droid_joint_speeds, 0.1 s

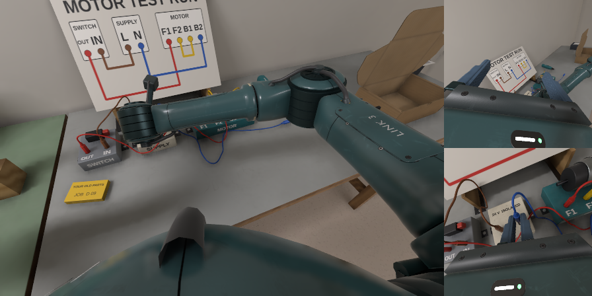R joints 84 -1 -97 88 -146 83 93, 537 103 91, 76 4 -65, 6 -100 0, 11. L joints 53 52 22 139 -97 88 2, 354 256 459, 87 -49 -7, -47 -77 -43, 110. Torso joints 372. Base. Head -9 49. Camera 107 -12 447, 65 -10 -75, -15 -99 0

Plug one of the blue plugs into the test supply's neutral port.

[-0.06, -0.02, -0.04, -0.06, -0.05, -0.05, 0.02, 1.00, -0.01, 0.00, 0.00, 0.00, 0.00, 0.00, -0.01, 0.00, 0.000, 0.000, 0.000, 0.00, 0.00, 0.00]
